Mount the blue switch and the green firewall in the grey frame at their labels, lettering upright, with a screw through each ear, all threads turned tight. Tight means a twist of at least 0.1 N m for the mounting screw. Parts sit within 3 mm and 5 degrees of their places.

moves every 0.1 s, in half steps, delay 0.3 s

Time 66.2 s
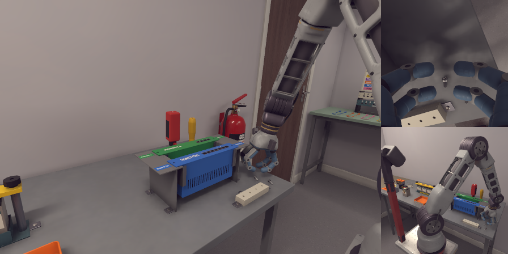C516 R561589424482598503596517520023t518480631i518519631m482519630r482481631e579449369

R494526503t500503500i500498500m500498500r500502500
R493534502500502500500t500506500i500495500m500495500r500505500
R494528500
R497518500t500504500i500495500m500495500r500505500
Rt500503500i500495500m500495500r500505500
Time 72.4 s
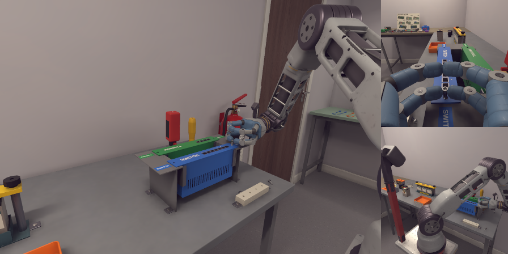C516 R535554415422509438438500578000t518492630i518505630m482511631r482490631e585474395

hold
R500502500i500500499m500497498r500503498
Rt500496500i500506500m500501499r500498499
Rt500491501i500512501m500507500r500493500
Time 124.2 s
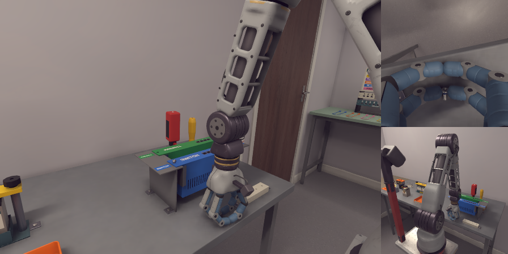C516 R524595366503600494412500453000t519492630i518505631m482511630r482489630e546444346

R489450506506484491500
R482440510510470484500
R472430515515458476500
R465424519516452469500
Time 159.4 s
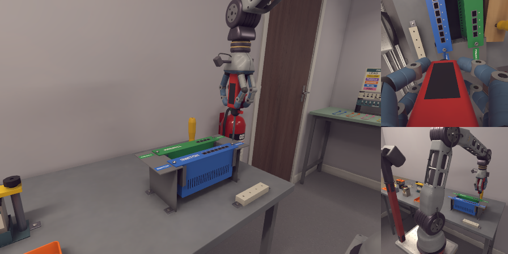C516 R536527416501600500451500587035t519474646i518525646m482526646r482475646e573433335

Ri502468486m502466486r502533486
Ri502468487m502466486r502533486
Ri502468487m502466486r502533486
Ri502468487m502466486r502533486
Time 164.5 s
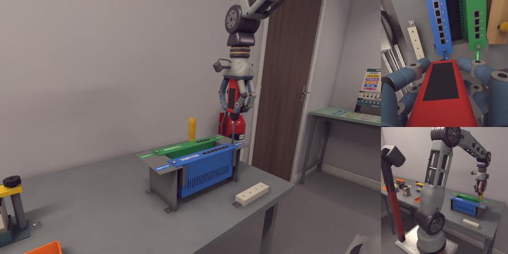C516 R536530416501600500450500587034t519474646i518524646m482527646r482475646e573434336

R500488500i502469487m502466486r502532486
R500476500i502469487m502466486r502532486
R499468501i502469487m502466486r502532486
R492476511500502500500i502469487m502466486r502532486
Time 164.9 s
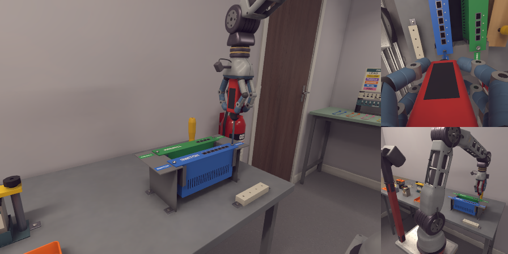C516 R536530416501600500446501584035t519474646i518525646m482527646r482475646e573434336

R479488527500504500500i502469487m502466486r502532486
R465496544500504500500i502469487m502466486r502532486
R454498556500506500500i502469487m502466486r502532486
R452498559500506500500i502469487m502466486r502532486
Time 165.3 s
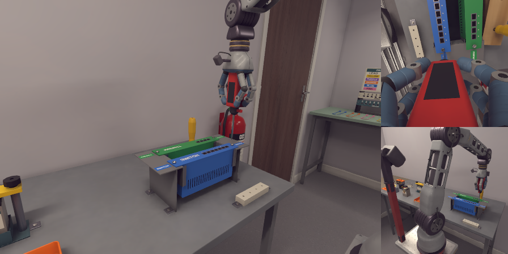C516 R535525417501600500447500585035t519474646i518525646m482527646r482475646e573434335

R456498555500506500500i502469487m502466486r502532486
R468502542i502469487m502466486r502532486
R481504526i502469487m502466486r502532486
R492504511i502469487m502466486r502532486
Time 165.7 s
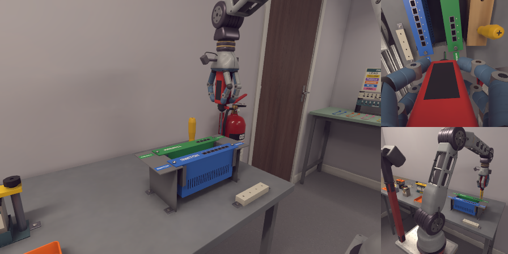C516 R526525428501600500450501587035t519474646i518525646m482527646r482475646e567438345

R497500503i502469487m502466486r502532486
Ri502469487m502466486r502532486
Ri502469487m502466486r502532486
R500500500i502469487m502466486r502532486
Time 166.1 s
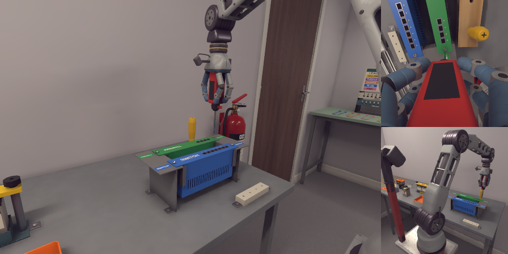C516 R522526433501600500451501587035t519474646i518525646m482527646r482475646e563441352

R500508500i502469487m502466486r502532486
R499518501i502469487m502466486r502532486
R499518501i502469487m502466486r502532486
R500516500i502469487m502466486r502532486
R500514500i502469487m502466486r502533486
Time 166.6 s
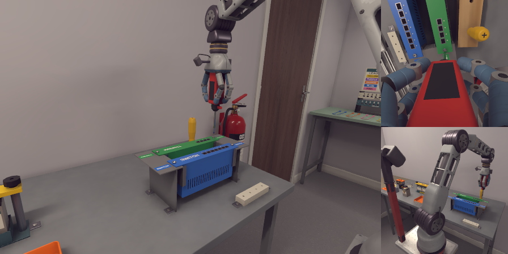C516 R522527433501600500451500587035t519474646i518525646m482527646r482475646e563441352

R500514500i502469487m502466486r502533486
Ri502469487m502466486r502533486
Ri502469487m502466486r502533486
Ri502469487m502466486r502532486
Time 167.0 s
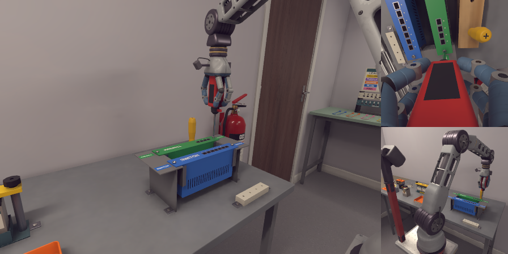C516 R522529433501600500451500587035t519474646i518525646m482526646r482475646e563442352

Ri502469487m502466486r502532486
Ri502469487m502466486r502532486
Ri502469487m502466486r502532486
Ri502469487m502466486r502532486
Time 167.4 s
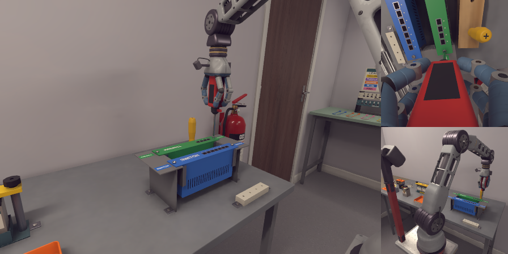C516 R522529433501600500451501587035t519474646i518525646m482526646r482475646e563442352

R500514500i502469487m502466485r502532486
Ri502469487m502466486r502532486
Ri502469487m502466486r502532486
Ri502469487m502466486r502533486
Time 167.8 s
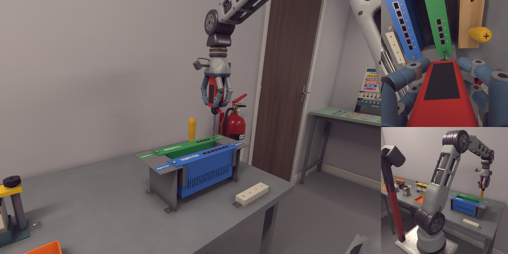C516 R522529433501600500451501587035t519474646i518525646m482526646r482475646e563442352

Ri503469487m502466486r502532486
Ri503469487m502466486r503532486
R500514500i503469487m502466486r503532486
Ri503469487m502466486r503532486
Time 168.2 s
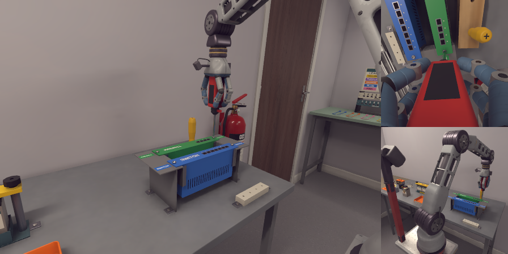C516 R522530433501600500451501587035t519474646i518525646m482526646r482475646e563442352

Ri503469487m503466486r503532486
Ri503469487m503466486r503532486
Ri503469487m503466486r503532486
Ri503469487m503466486r503532486
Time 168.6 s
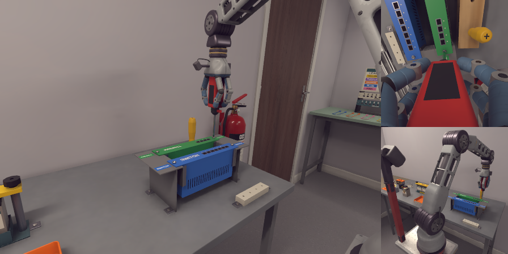C516 R522530433501600500451501587035t519474646i518525646m482526646r482475646e563442352

R500514500i503469487m503466486r503532486
Ri503469487m503466486r503532486
Ri503469487m503466485r503532486
Ri503469487m503466485r503532486
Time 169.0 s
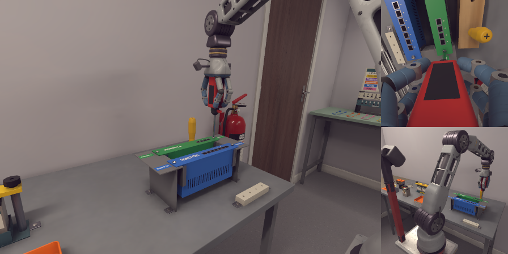C516 R522530433501600500451501587035t519474646i518525646m482526646r482475646e563442352

Ri503469487m503466485r503532486
R500512500i503469487m503466485r503532486
Ri503469487m503466485r503532486
R500512500500502500500i503469487m503466485r503532486
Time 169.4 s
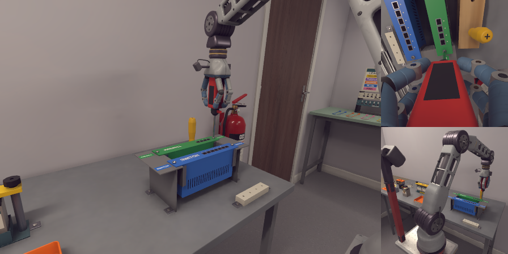C516 R522530433501600500451501587035t519474646i518525646m482526646r482475646e563442353

R500514500i503469487m503466485r503532486
Rt499525490i503469487m503466485r503532486
Ri503470487m503466485r503532486
Ri503470488m503466486r503532487
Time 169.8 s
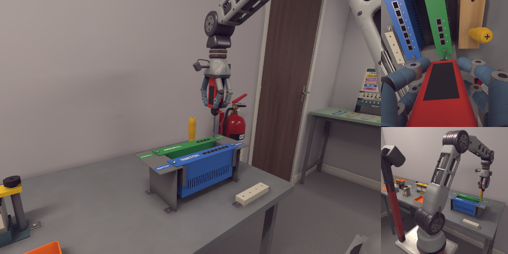C516 R522530433501600500451501587034t519474646i518524646m482527646r482475646e563442353

Ri503471488m503466486r503531487
Ri503470488m503466486r503531487
R500512500i503470488m503466486r503531487
Ri503470488m503466486r503531487
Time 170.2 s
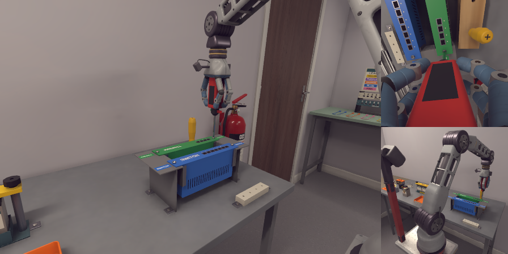C516 R522530433501600500450501586034t518474646i518524646m482527646r482476646e563442353

Ri503470488m503466486r503531487
R500514500i503470488m503466486r503531487
Ri503470488m503466486r503531487
Ri503470488m503466486r503531487
Ri503470488m503466486r503531487
Ri503470488m502466486r503531487
Ri503470488m502466486r503531487
Ri503470488m502466486r502531487
Ri503470488m502466486r502531487
Ri502470488m502466486r502531487
Ri502470488m502466486r502531487
R501512501500502500500i502470488m502466486r502531487
R501508501500496500500i502470488m502466486r502531487
R500504500500492500500i502470488m502466486r502532487
R500496500500494500500i502470488m502466486r502532487
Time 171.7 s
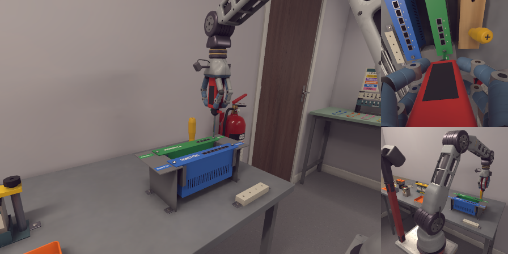C516 R522530433501600500450501587034t518474646i518524646m482527646r482475646e563442353

R500488500i502469487m502466485r502532486
R500476500i502469487m502466485r502532486
R500466500i502469487m502466485r502532486
R489470500i502469487m502466485r502532486
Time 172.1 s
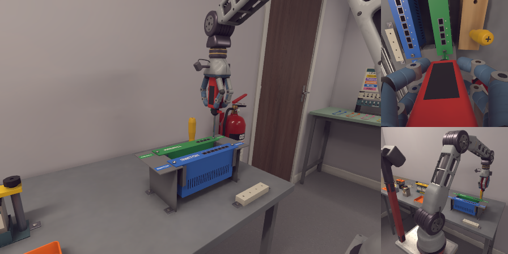C516 R522530433501600500446501584035t519474646i518525646m482527646r482475646e563442353

R473478502i502469487m502466485r502532486
R448498502500502500500i502469487m502466485r502532486
R429520504500504500500i502469487m502466485r502532486
R418534504500506500500i502469487m502466485r502532486
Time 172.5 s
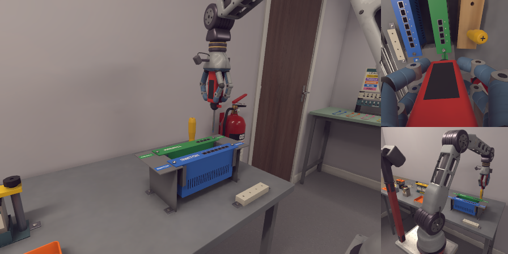C516 R520525433501600500446501584035t519474646i518525646m482527646r482475646e563441352

R418534504500506500500i502469487m502466485r502532486
R415534504501506501500i502469487m502466485r502532486
R417534506501504501500i502469487m502466485r502532486
R421536504501504501500i502469487m502466485r502532486
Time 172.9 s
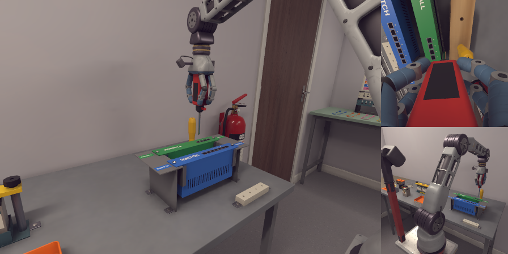C516 R506529434501600500449501586035t519474646i518525646m482527646r482475646e556445356

R428540505500504500500i502469487m502466485r502532486
R451540502i502469487m502466485r502532486
R476536502i502469487m502466485r502532486
R494520500i502469487m502466485r502532486
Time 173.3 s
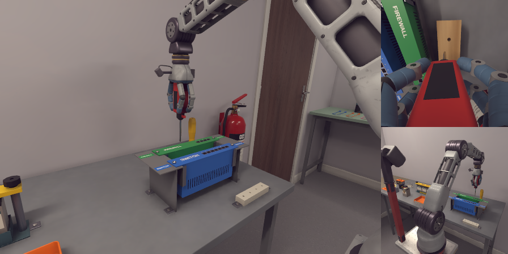C516 R489537435501600500452500588035t519474646i518525646m482527646r482475646e546452361

Ri502469487m502466485r502532486
Ri502469487m502466485r502532486
Ri502469487m502466485r502532486
R501500499i502469487m502466485r502532486
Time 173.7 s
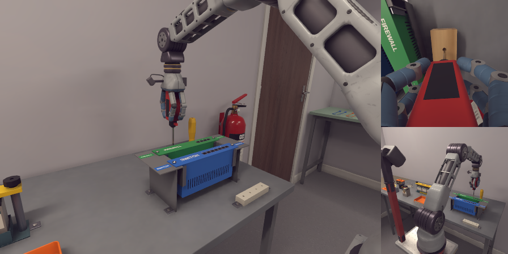C516 R484543435502600500452501588035t519474646i518525646m482527646r482475646e541457364

R501506499i502469487m502466485r502532486
R499514499i502469487m502466485r502532486
R499524499i502469487m502466485r502532486
R499530499i502469487m502466485r502532486
R500534500i502469487m502466485r502532486
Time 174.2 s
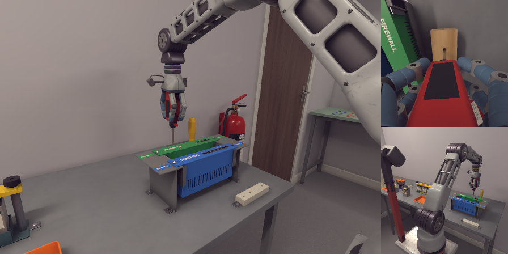C516 R484544435501600500452500588035t519474646i518525646m482527646r482475646e541457364

R500536500i502469487m502466485r502532486
R500542500i502469487m502466485r502532486
R501548499i502469487m502466485r502532486
R501542501i502469487m502466485r502532486
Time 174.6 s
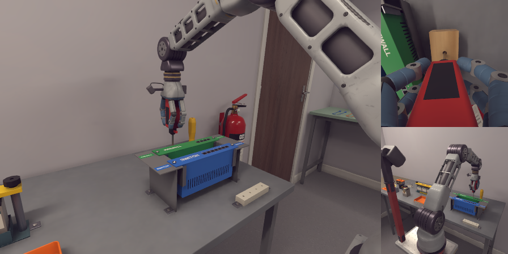C516 R484551435501600500452500588035t519474646i518525646m482527646r482475646e540458365

R501528501i502469487m502466485r502532486
R500512500i502469487m502466485r502532486
R500504500i502469487m502466485r502532486
R500498500500502500500i502469487m502466485r502532486
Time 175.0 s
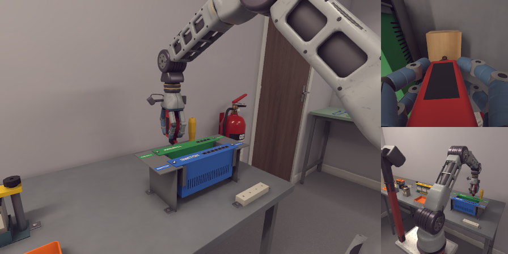C516 R484560435501600500452500588035t519474646i518525646m482527646r482475646e538461367

Ri502469487m502466485r502532486
Ri502469487m502466485r502532486
R500500500t499519493i502476491m502473490r502525491
R500504500t500507498i501491498m501490498r501509498
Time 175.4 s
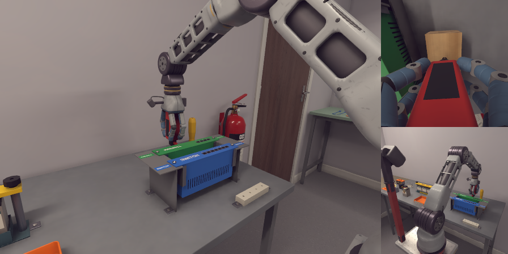C516 R484561435501600500453501588035t519474646i518525646m482527646r482475646e538461367

R500506500t500499500i500500501m500500501r500500501
Ri500501500m500501500r500499500
hold
Rt500500499i500500499m500501499r500500499
Rt500498499i500502499m500502499r500498499
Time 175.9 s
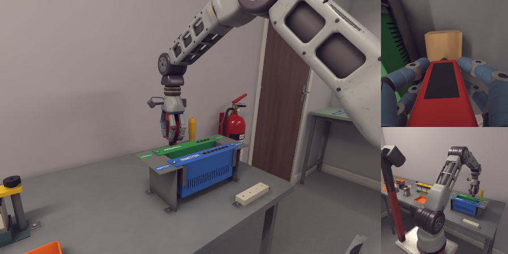C516 R484562435501600500453500588037t519473646i518526647m482527646r482474647e538461368

Rt500493500i500508500m500507500r500492500
Rt500488501i500513500m500512500r500487500
R500496500t500490501r500489500
R500486500t500495500m500506500r500494500
R500476500
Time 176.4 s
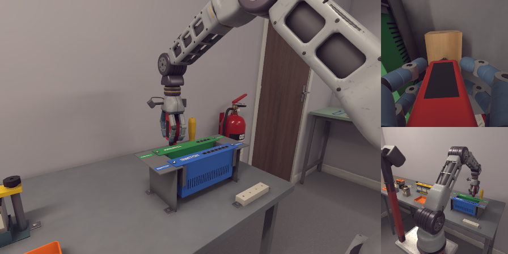C516 R484562435501600500453500588048t519467646i518531646m482532646r482468646e538461368

R500470500
R500468500
R500460500
R500456500
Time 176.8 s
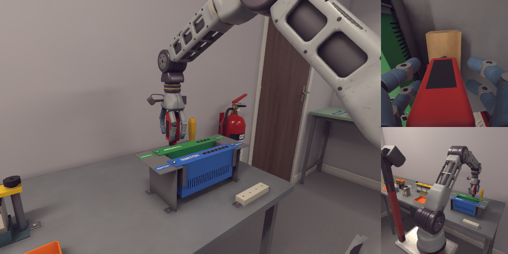C516 R484558435501600500453500588064t519460646i518540646m482540646r482460646e538461367

R500452500
R500452500
R500450500
R500450497
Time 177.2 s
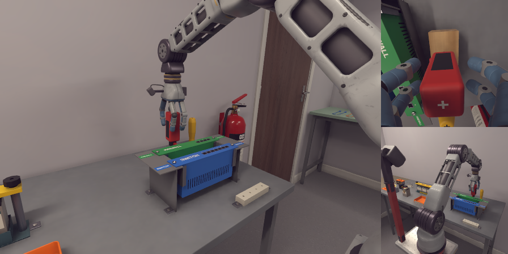C516 R484550435501600500453500588064t519460646i518540646m482540646r482460646e540459365

R501448496
R504438493501500501500
R510424487504500504500
R521412476507500507500t500497500i500503500m500503500r500497500
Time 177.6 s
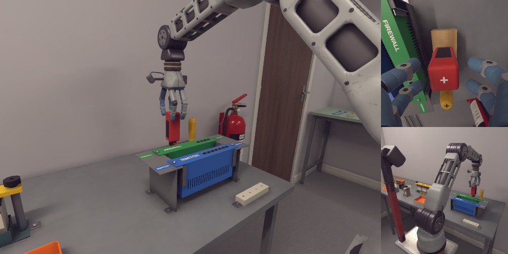C516 R484540435501600500453500588064t519460646i518540646m482540646r482460646e541456363

R537410456514500511500t500494500i500506500m500506500r500493500
R553416434519500515500t500491500i500509500m500509500r500490500
R565432415523498519500t500489500i500511500m500511500r500489500
R571452413524498521500t500489500i500512500m500512500r500489500
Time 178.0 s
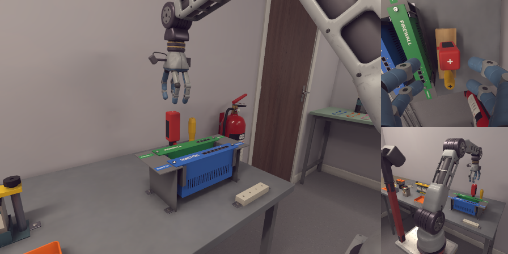C516 R487524431497600504453495588067t519459646i518541646m482541646r482459647e546450358

R566464417524500521500t500489500i500512500m500512500r500488500
R551480435520500517500t500489500i500512500m500512500r500488500
R525500468512500511500t500489500i500512500m500511500r500488500
R506514494506500506500t500490500i500512500m500511500r500489500
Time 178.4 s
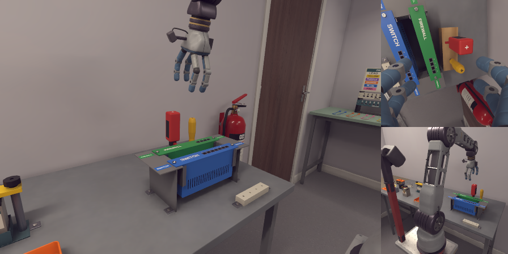C516 R500511415483596521455474585092t519446646i518554646m482554646r482446647e566434333

Rt500491501i500511500m500511500r500489500
R500504500t499495501
Rt499496500
hold
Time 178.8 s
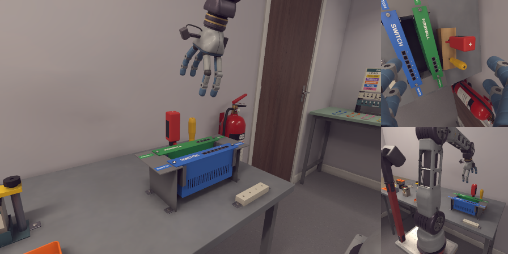C516 R505511409476593529457463582121t519432646i518569646m482568646r482431647e576430319

Rt500498499
hold
hold
hold
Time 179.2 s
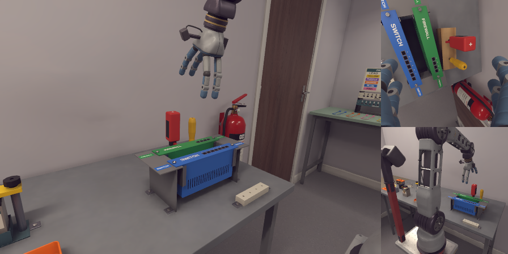C516 R505511409476593529457463582126t518427647i518574646m482574646r482426647e576430319

hold
hold
hold
hold
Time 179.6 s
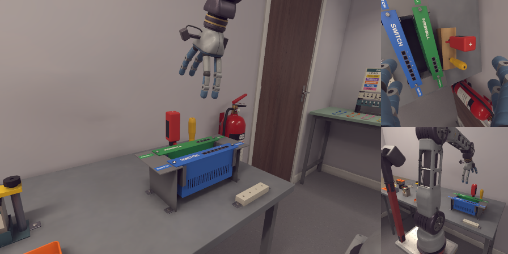C516 R504511409477593529457463583126t518426646i518574647m482574646r482426647e576430320

hold
hold
hold
hold
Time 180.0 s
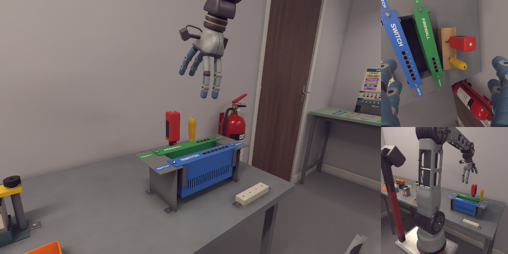C516 R504511409477593529457463583126t518426646i518574647m482574646r482426647e576430320

done
